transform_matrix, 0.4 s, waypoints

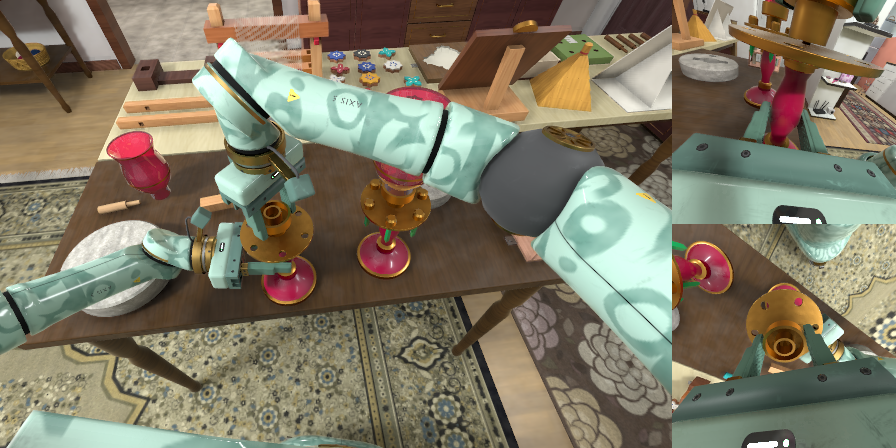R 424 137 211, 0 0 -100, -87 49 0, 53. L 426 136 97, 16 -98 -11, -99 -16 0, 38. Base. Camera 136 9 600, 59 7 -80, 12 -99 0
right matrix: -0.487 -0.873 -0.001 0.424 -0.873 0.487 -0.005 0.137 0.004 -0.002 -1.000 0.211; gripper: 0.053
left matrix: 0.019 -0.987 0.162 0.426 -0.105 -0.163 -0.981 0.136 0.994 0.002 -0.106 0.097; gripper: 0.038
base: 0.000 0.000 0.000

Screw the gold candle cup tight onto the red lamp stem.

right matrix: 0.106 -0.994 -0.004 0.422 -0.994 -0.106 -0.001 0.138 0.001 0.005 -1.000 0.209; gripper: 0.070
left matrix: 0.019 -0.987 0.162 0.427 -0.106 -0.164 -0.981 0.137 0.994 0.001 -0.107 0.097; gripper: 0.028
